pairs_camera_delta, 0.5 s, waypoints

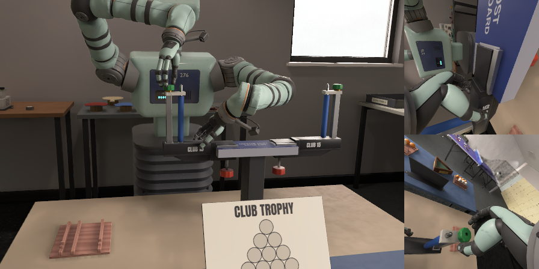R -91 -144 1058, -2 97 22, -36 20 -91, 43, tips 12 12 104, 18 67 105, 4 67 105. L -6 23 1119, -67 74 4, 18 22 -96, 49, tips 13 -7 105, 17 -68 106, 4 -68 105. Base. Camera 498, 2 -98 -22

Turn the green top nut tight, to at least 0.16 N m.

R: position x=-11 y=-58 z=-18 rotation rx=-0.1 ry=+0.0 rz=+0.0 grip=+1 thumb thumb_x=+0 thumb_y=+0 thumb_z=+0 index index_x=+0 index_y=+0 index_z=+0 middle middle_x=+0 middle_y=+1 middle_z=+0 | L: position x=+26 y=-68 z=+4 rotation rx=+0.1 ry=-0.7 rz=-0.6 grip=-1 thumb thumb_x=+0 thumb_y=-1 thumb_z=+0 index index_x=+0 index_y=+0 index_z=+0 middle middle_x=+0 middle_y=-1 middle_z=+0 | base forward=+0 left=+0 turn_left=+0.0
